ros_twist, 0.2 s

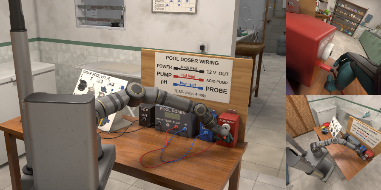R 361 -589 42, 36 -17 -92, -50 -87 -4, 18, tips 14 18 91, 14 60 92, 5 37 62. Base. Camera -1040 -353 725, 95 10 -31, 11 -99 0

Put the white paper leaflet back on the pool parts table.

twist: {linear: {x: -0.029, y: 0.016, z: 0.074}, angular: {x: -0.05, y: -0.08, z: -0.09}}
gripper: {position: 0.018}
thumb: {thumb_x: 0.000, thumb_y: 0.000, thumb_z: 0.000}
index: {index_x: 0.000, index_y: 0.000, index_z: 0.000}
middle: {middle_x: 0.000, middle_y: 0.000, middle_z: 0.000}
cmd_vel: {linear: {x: 0.000, y: 0.000}, angular: {z: 0.00}}
